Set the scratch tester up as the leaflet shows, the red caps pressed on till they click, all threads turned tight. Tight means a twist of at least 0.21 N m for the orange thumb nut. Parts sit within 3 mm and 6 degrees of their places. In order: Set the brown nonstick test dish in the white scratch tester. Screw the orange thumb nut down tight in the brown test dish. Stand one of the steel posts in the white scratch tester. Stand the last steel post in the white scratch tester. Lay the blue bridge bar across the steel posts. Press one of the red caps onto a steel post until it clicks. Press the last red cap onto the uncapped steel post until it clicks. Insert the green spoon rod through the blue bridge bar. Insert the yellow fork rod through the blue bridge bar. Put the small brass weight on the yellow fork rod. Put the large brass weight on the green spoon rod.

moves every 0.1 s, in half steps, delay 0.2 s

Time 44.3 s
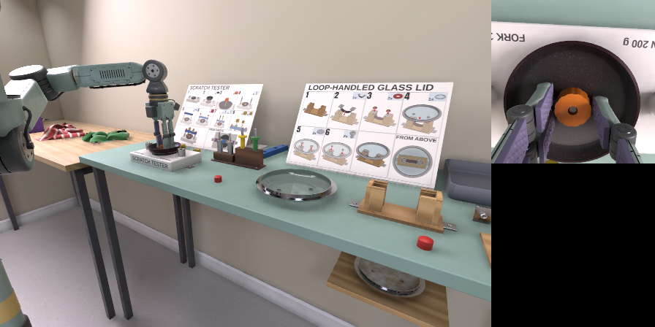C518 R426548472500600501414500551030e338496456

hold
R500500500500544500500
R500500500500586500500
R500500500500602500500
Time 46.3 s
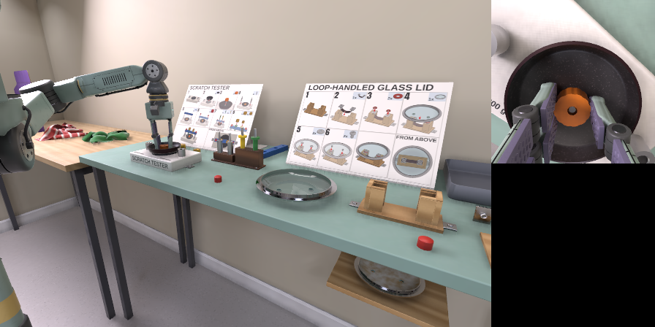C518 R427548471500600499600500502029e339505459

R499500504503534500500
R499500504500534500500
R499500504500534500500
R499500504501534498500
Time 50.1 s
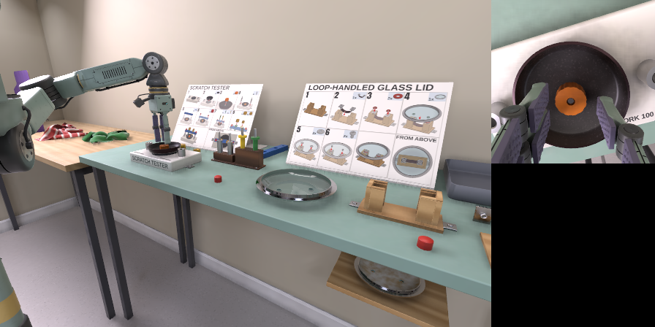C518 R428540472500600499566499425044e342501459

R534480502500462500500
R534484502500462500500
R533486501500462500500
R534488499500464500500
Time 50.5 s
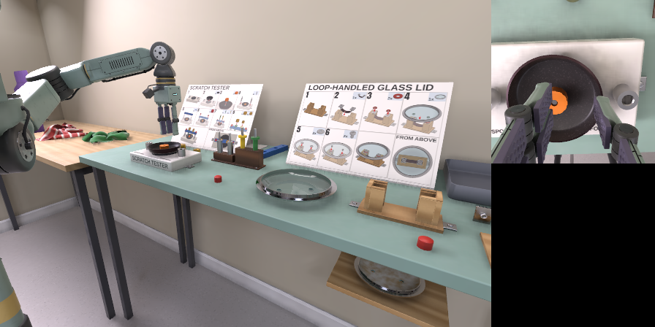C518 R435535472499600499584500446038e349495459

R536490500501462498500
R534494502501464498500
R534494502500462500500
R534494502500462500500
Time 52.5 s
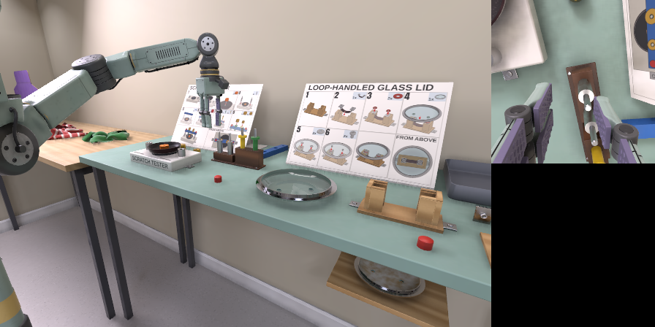C518 R473530473500600499567501574038e386489457

R514556501500484500500
R504574501
R499568502
R500552500501500498500
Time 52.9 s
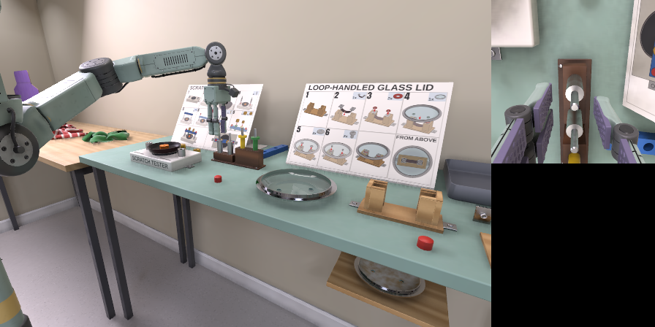C518 R476540473499600500557501582038e389493458

R500536500
R500526500
R500512500
hold
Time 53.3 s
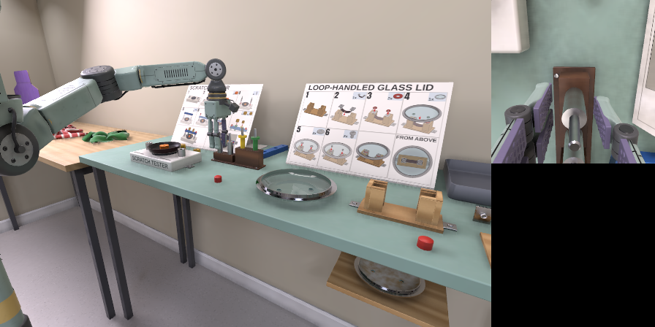C518 R476549473500600500557500582038e387496460

hold
R499496502
R500496503500500500471
hold
R500502500
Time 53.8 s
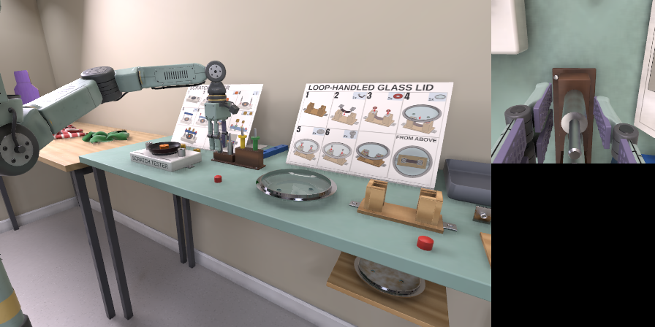C518 R476549473500600500557500582038e387496460

hold
hold
hold
hold
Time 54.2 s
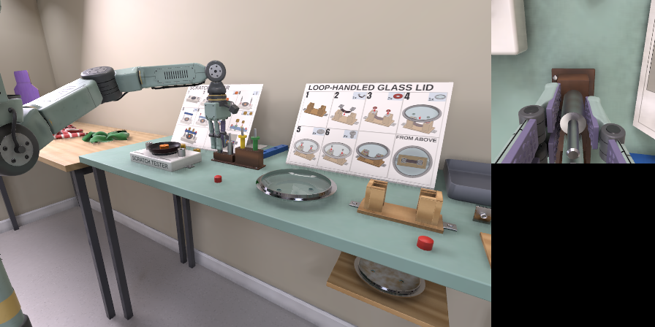C518 R476549474500600500557500582019e387496460

hold
R500482500
R498462499
R490436500
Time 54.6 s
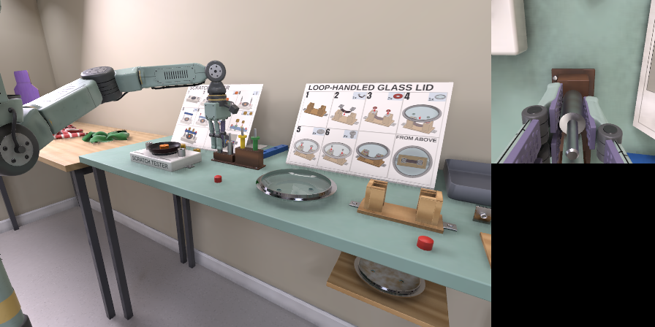C518 R476549474500600500557500582018e387496460

R476418504
R451414509
R426424512
R405444516
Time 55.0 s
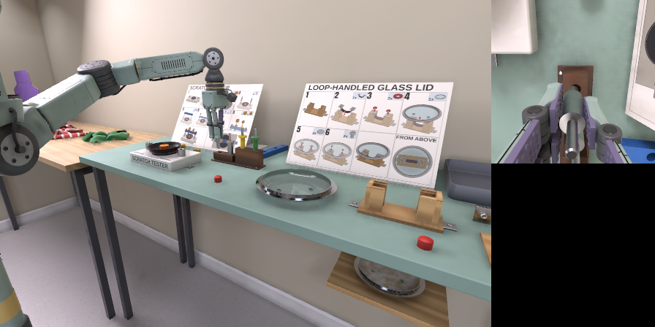C518 R473535474500600500557500582018e383489457

R394462517
R387478519
R386488521
R386498521
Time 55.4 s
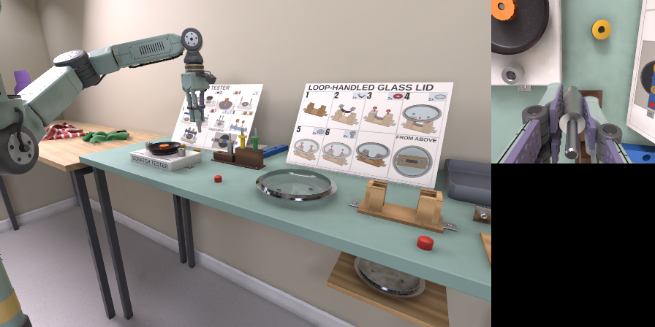C518 R452524477501600501557499582018e364485456

R387504519
R385514518
R391522517
R407534517
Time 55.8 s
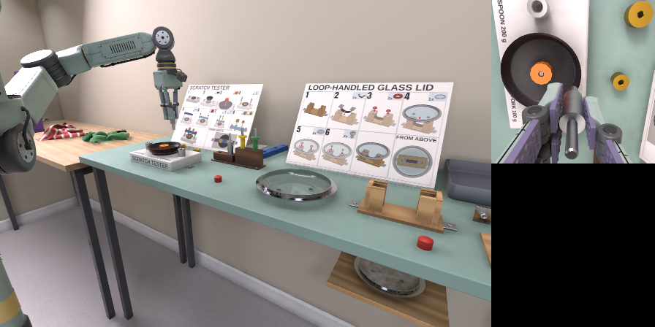C518 R428524481501600500557499582018e342487453

R427540513
R458538507
R481528505
R493516502
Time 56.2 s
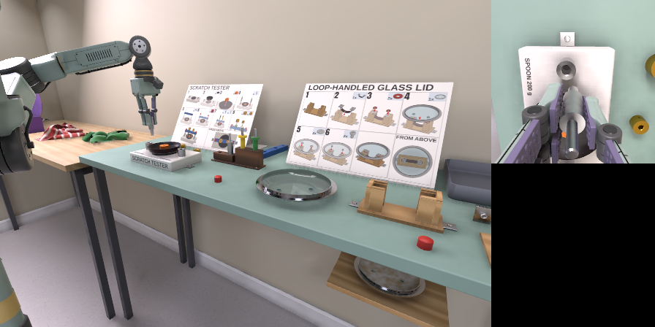C518 R410531484500600500557500582018e328492449

hold
hold
hold
R500502500
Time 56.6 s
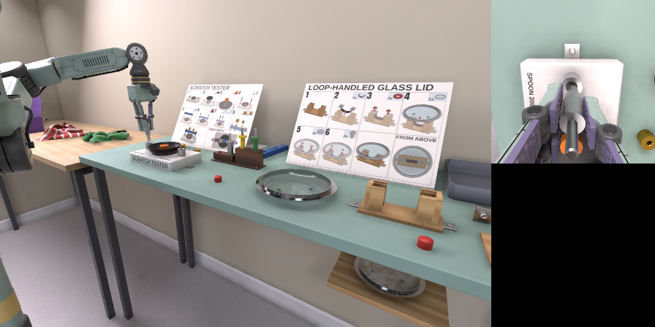C518 R408534485500600500557500582018e328493449

R498506499
R498508499
R498510499
R498510499
R498510499
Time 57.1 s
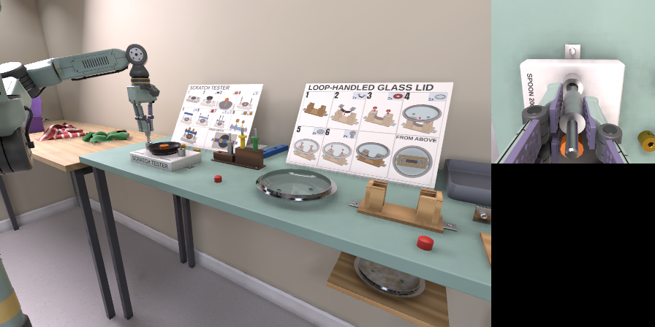C518 R408535485500600500557500582018e327494449

R500510500e497498497
R500512500
R500510500
R500510500
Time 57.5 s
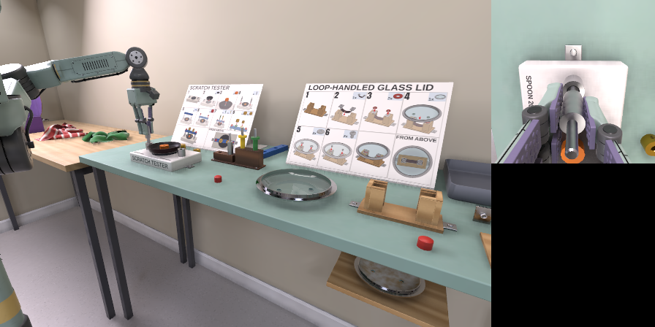C518 R408538484500600500557500582018e326494449

R500510500
R500510500
R500510500
R500508500
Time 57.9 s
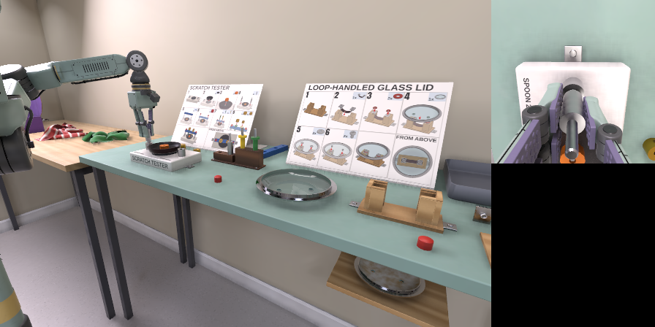C518 R408540484500600500557500582018e326496450

R500506500500500500514
hold
hold
hold
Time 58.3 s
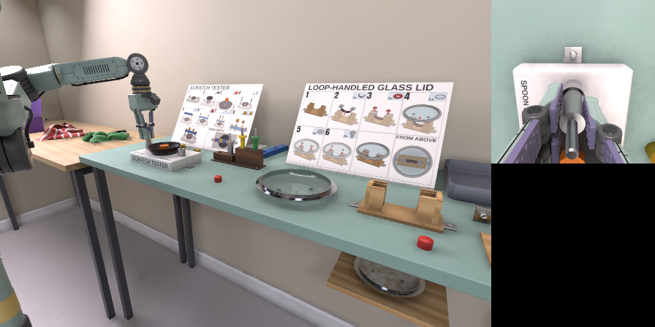C518 R408542485500600500557500582021e326496450

hold
hold
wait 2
R500482500
R500460500
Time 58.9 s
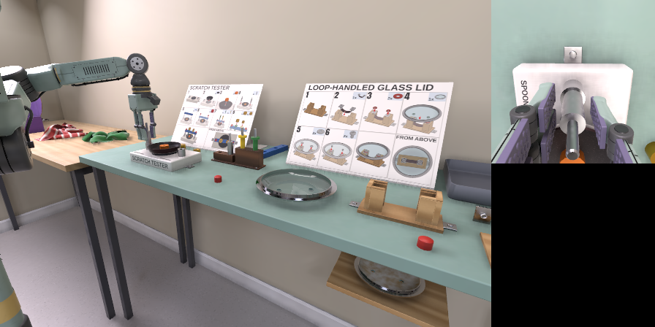C518 R408542485500600500557500582032e326496450

R501432498
R503416497500500500506
R515416491
R527430483
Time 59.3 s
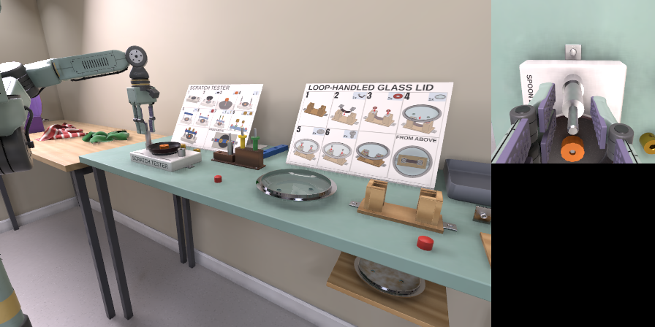C518 R408531484500600500557500582032e328490448

R531458481
R527482483
R515496491
hold
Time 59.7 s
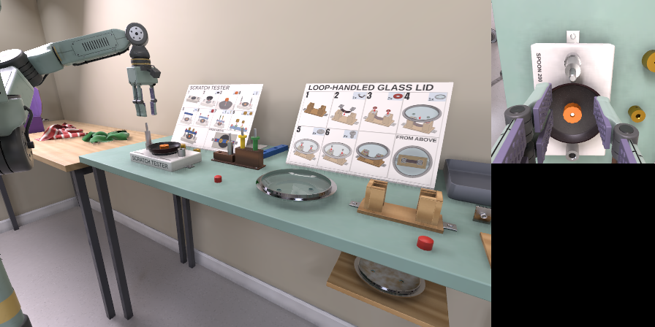C518 R413519481500600500557500582038e334485448

hold
hold
B500499500
B500495500
B500489500
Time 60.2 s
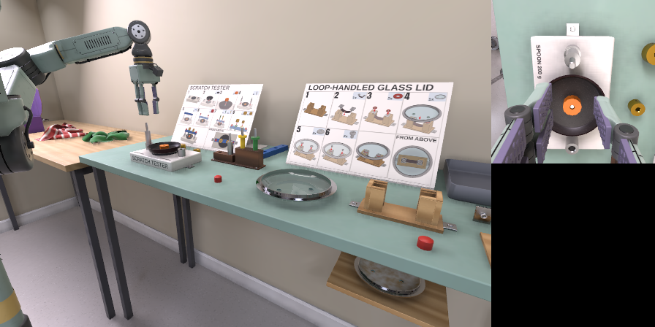C518 R414519480500600500557500582038e334485448

B500482500
B500476500
B500471500
B500468500
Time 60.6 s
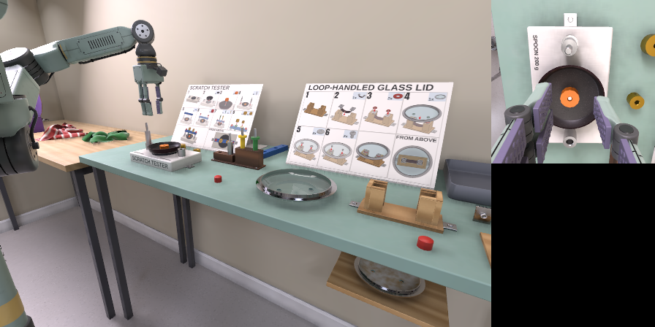C518 R421519478500600500557500582038e341485446

B500464500
B500461500
B500460499
B500459499
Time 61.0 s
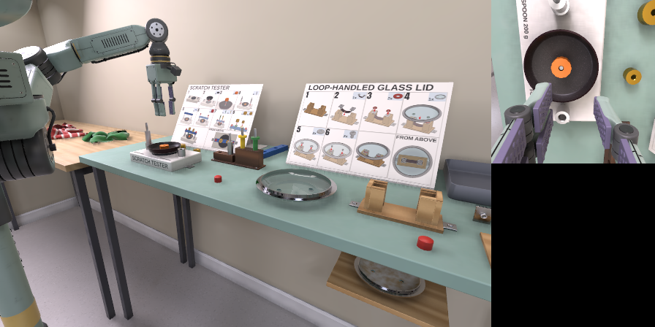C518 R435519473500600500557500582038e355485441

B500458500
B500457500
B500460500
B500462500
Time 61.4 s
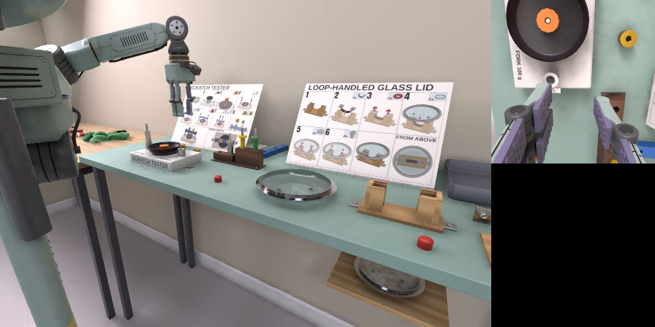C518 R452519466500600500557500582038e372485435

B500465500
B500469500
R500500500 B500474500
B500479500
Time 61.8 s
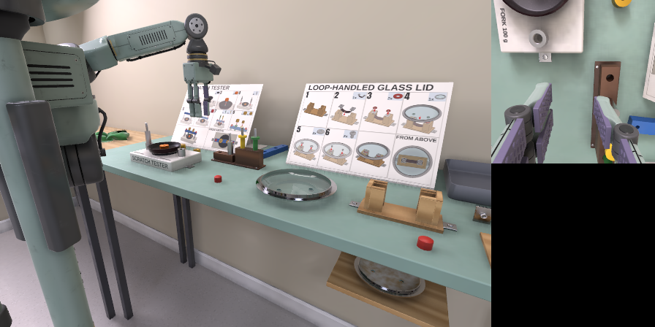C518 R467519461500600500557500582038e386485429

B500484500
B500490500
hold
hold
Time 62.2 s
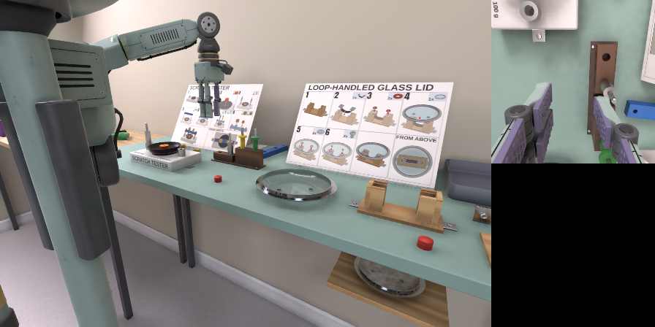C518 R473519458500600500557500582038e393485427

hold
R511508506
R524516514
R541532528
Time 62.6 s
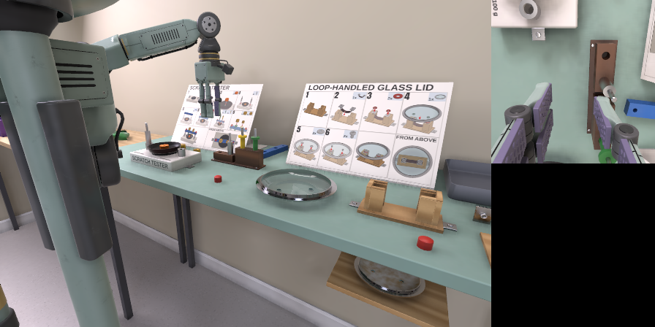C518 R474519459500600500557500582038e394485427

R552548537
R550562533
R537572525
R517576511
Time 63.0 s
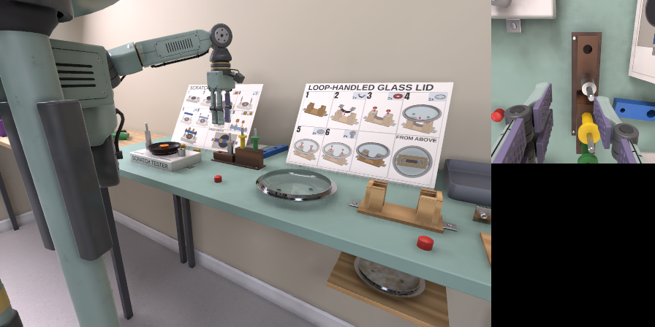C518 R484529465500600499557501582038e403489433

R506578502
R500562500
R498548499
R498532499
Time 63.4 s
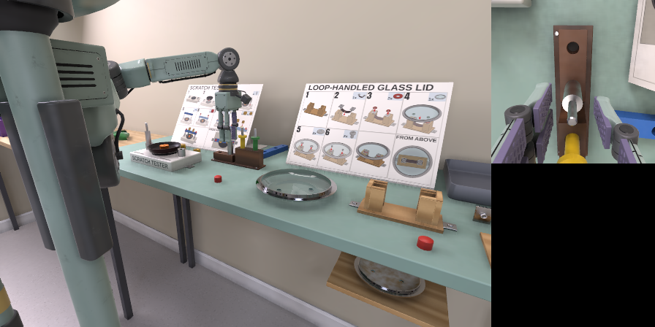C518 R486544467500600500557500582038e402496436

R500522500
R500512500
R500504500
hold
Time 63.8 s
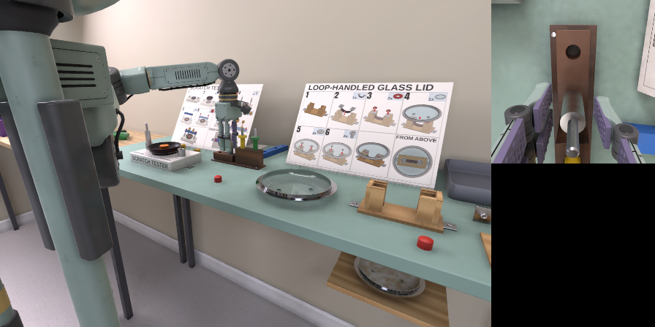C518 R486549467500600500557500582038e401498436

hold
R500500500500500500471
hold
hold
hold
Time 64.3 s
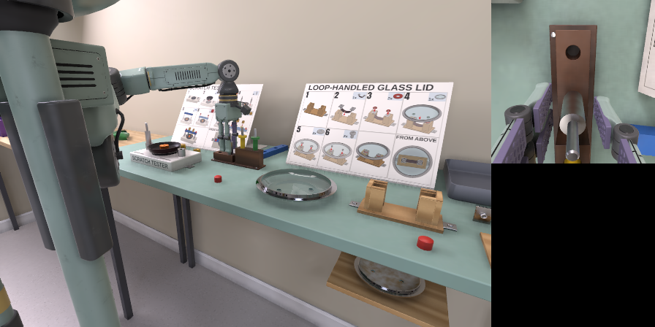C518 R486549467500600500557500582034e401498436

hold
hold
hold
hold
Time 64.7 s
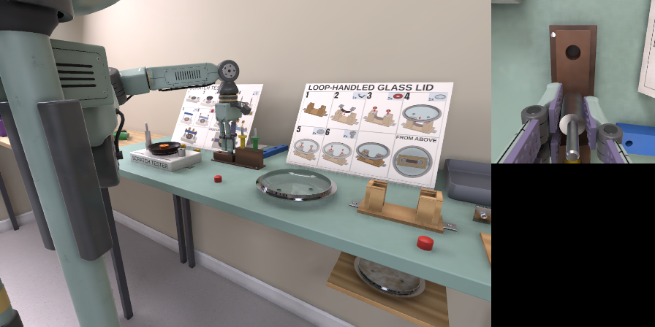C518 R486549467500600500557500582019e401498436

hold
hold
hold
hold
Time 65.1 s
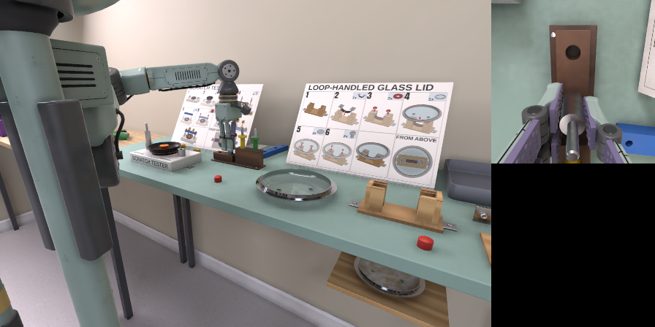C518 R486549467500600500557500582018e401498436

R500484500
R498466499
R493440499500496500500
R481424498500490500500
R461420491500480500500
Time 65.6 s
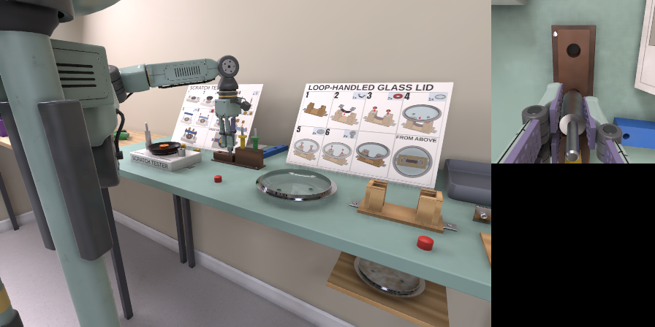C518 R485543467500600500556500583018e402495435

R439426487500470500500
R426442487500464500500
R423460487500462500500
R422478486499462502500
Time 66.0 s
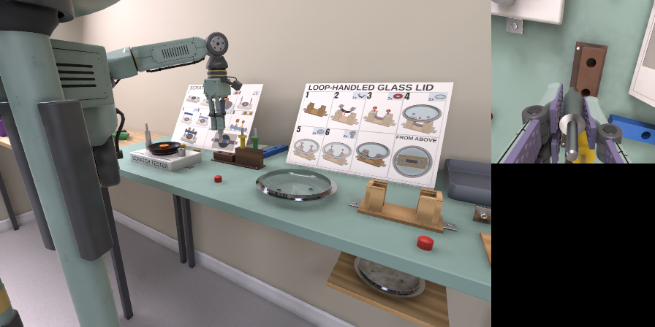C518 R474527464501600501538499592018e393488428

R420492484499462502500
R423506487499464502500
R423516487499464502500
R433528487500468500500
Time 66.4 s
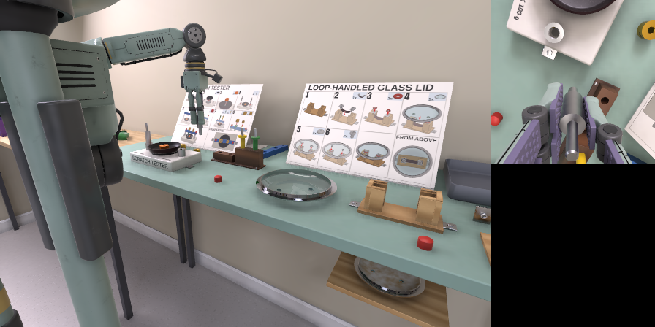C518 R457525461500600501512499599018e380485419

R446536490500474500500
R468534495499482502500
R484528497499490502500
R496514499
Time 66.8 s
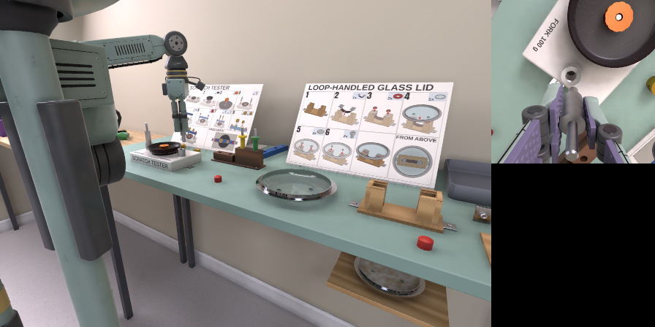C518 R446532459500600500492500600018e370488412

hold
hold
R500500500
R498502499
R498506499
